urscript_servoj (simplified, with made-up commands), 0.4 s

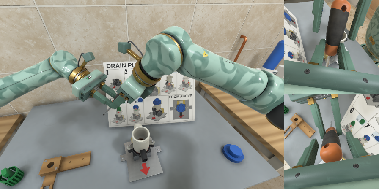R joints 98 12 -70 101 -124 86 -11, 474 117 238, 15 60 -79, 97 -26 -1, 60. L joints 85 55 -68 97 -67 87 -95, 481 144 216, -23 -85 -46, -97 26 0, 27. Torso joints 241. Base. Head 8 39. Camera 194 12 486, 77 10 -63, 13 -99 0
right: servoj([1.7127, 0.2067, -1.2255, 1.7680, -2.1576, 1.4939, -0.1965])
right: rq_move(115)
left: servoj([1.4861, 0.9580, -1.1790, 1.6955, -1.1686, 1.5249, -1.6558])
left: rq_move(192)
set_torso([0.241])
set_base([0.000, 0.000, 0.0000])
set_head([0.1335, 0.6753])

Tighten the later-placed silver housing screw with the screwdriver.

right: servoj([1.7148, 0.2050, -1.2249, 1.7644, -2.1534, 1.4957, -0.1987])
right: rq_move(201)
left: rq_move(255)
set_base([0.000, 0.000, -0.0003])
